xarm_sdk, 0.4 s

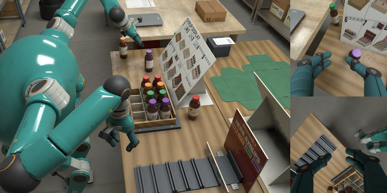R 310 -398 192, 0 0 -100, -76 65 0, 35, tips 0 -27 146, 12 25 147, -12 25 146. L 471 277 164, 49 31 -81, 32 -93 -16, 35, tips 0 26 145, 12 -26 147, -12 -26 147. Base. Camera 291 -908 856, 13 73 -67, 99 -17 1
right.set_servo_cartesian([310.4, -398.1, 191.6, -179.9, 0.2, -130.9])
right.set_gripper_position(235)
right.move_thumb(0.0, -26.7, 145.7)
right.move_index(11.5, 25.1, 146.5)
right.move_middle(-11.5, 25.3, 146.3)
left.set_servo_cartesian([471.2, 276.8, 163.8, -168.9, -34.1, 12.8])
left.set_gripper_position(237)
left.move_thumb(0.0, 26.3, 145.1)
left.move_index(11.5, -26.0, 146.5)
left.move_middle(-11.5, -25.9, 146.8)
base.move(0.0, 0.0, 0.0)

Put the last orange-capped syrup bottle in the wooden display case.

right.set_servo_cartesian([310.4, -398.5, 191.4, -179.9, 0.2, -130.9])
right.set_gripper_position(233)
right.move_thumb(0.0, -26.6, 145.8)
right.move_index(11.5, 25.2, 146.5)
right.move_middle(-11.5, 24.8, 146.2)
left.set_servo_cartesian([461.5, 318.7, 161.2, -170.6, -19.3, 5.6])
left.set_gripper_position(246)
left.move_thumb(0.0, 27.2, 145.3)
left.move_index(11.5, -26.8, 146.7)
left.move_middle(-11.5, -27.3, 147.2)
base.move(-0.1, 0.1, 0.0)
